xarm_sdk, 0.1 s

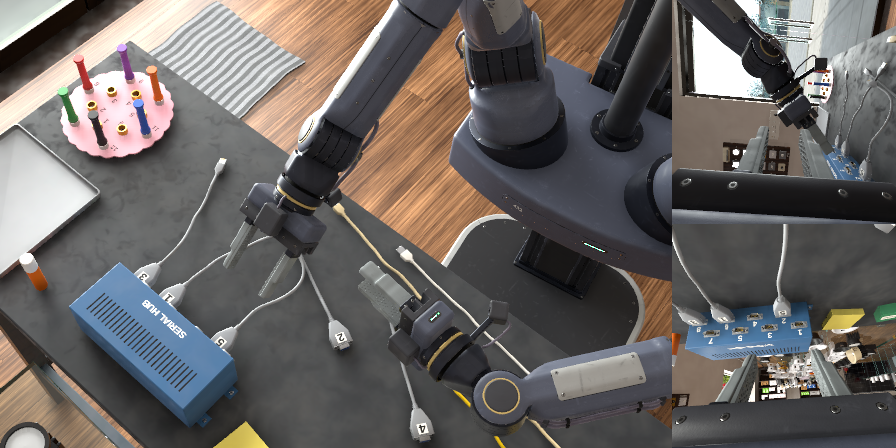R 571 -336 991, 75 -12 -65, 17 99 1, 60. L 533 -166 1086, -27 -96 0, 0 0 -100, 34. Camera 1014 62 2070, -46 -27 -85, -53 85 2
right.set_servo_cartesian([570.6, -336.4, 991.1, 179.4, 49.1, 170.0])
right.set_gripper_position(463)
left.set_servo_cartesian([533.3, -165.5, 1086.2, -90.1, 0.1, 164.6])
left.set_gripper_position(262)

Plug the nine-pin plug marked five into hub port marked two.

finish()
